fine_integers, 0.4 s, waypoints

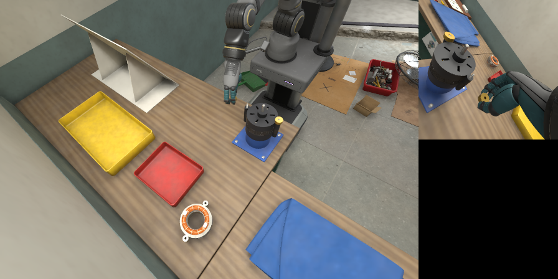R 565 70 944, 0 0 -100, 96 29 0, 13, tips 12 26 104, 20 52 105, 5 50 105. Base. Camera 935 330 1420, -37 -40 -84, -62 78 -10
56522,7016,94358,-18636,-25250,-41,1293,1243,2565,10423,2012,5193,10549,480,5044,10510,0,0,0

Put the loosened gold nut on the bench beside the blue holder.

56339,4965,85650,-21790,-22623,-10,134,1368,4080,9937,1855,4316,10253,464,4515,10286,9,0,2
